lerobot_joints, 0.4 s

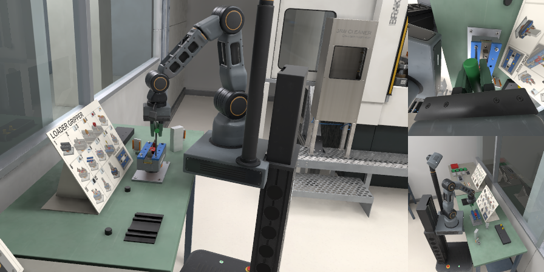R joints -44 2 134 -1 44 -75, 283 214 1061, 0 -1 -100, 87 49 0, 17. Torso joints 591. Base. Camera -263 1348 1516, 28 -89 -34, -94 -32 6
{"j1.pos": -44.2, "j2.pos": 2.4, "j3.pos": 133.6, "j4.pos": -0.6, "j5.pos": 44.1, "j6.pos": -74.8, "grip.pos": 18, "t1.pos": 591.2, "forward.pos": 0.0, "left.pos": 0.0, "turn_left.pos": 0.0}

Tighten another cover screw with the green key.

{"j1.pos": -43.5, "j2.pos": 2.9, "j3.pos": 133.0, "j4.pos": -0.1, "j5.pos": 44.3, "j6.pos": -21.5, "grip.pos": 0, "t1.pos": 591.3, "forward.pos": 0.1, "left.pos": 0.0, "turn_left.pos": 0.0}
